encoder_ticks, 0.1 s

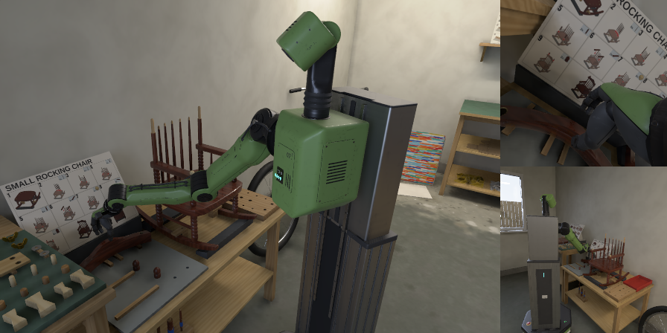R joints 25 34 61 -65 51, 544 -544 92, -2 -4 -100, 48 -88 3, 52, tips 15 13 124, 24 81 125, 6 80 125, -10 40 66. Torso joints 662. Base. Camera 557 646 838, -42 -82 -39, -89 45 3
2331,2436,2739,1306,2633,52,15,13,124,24,81,125,6,80,125,-10,40,66,662,0,0,2048

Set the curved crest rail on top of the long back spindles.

2330,2434,2728,1322,2634,53,15,13,124,23,81,126,6,81,125,-10,40,65,662,0,0,2048
